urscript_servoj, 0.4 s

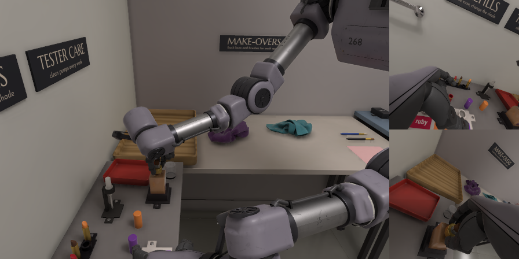R joints 41 -7 40 -31 -108 134, 539 -299 118, 0 0 -100, -66 -75 0, 26, tips 15 23 124, 22 63 126, 5 65 126, -11 40 66, -27 37 60. L joints 28 -6 64 51 -59 -1, 623 26 147, -11 -81 -58, -99 14 0, 54, tips 15 0 124, 25 -93 126, 5 -43 74, -11 -40 66, -27 -38 59. Torso joints 639. Base. Camera 710 364 574, -38 -82 -43, -91 41 2
servoj([0.7169, -0.1144, 0.6919, -0.5421, -1.8773, 2.3410]) # right
rq_move(186) # right
set_thumb([0.015, 0.023, 0.124]) # right
set_index([0.022, 0.063, 0.126]) # right
set_middle([0.005, 0.065, 0.126]) # right
set_ring([-0.011, 0.040, 0.066]) # right
set_little([-0.027, 0.037, 0.060]) # right
servoj([0.4957, -0.1011, 1.1171, 0.8840, -1.0269, -0.0234]) # left
rq_move(113) # left
set_thumb([0.015, 0.000, 0.124]) # left
set_index([0.025, -0.093, 0.126]) # left
set_middle([0.005, -0.043, 0.074]) # left
set_ring([-0.011, -0.040, 0.066]) # left
set_little([-0.027, -0.038, 0.059]) # left
set_torso([0.639])
set_base([0.000, 0.000, 0.0000])

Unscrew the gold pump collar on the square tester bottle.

servoj([0.4293, -0.1561, 1.1361, -0.7848, -1.5875, 1.5936]) # right
rq_move(234) # right
set_thumb([0.016, 0.041, 0.120]) # right
set_index([0.021, 0.058, 0.124]) # right
set_middle([0.005, 0.059, 0.123]) # right
set_ring([-0.011, 0.040, 0.062]) # right
set_little([-0.027, 0.038, 0.056]) # right
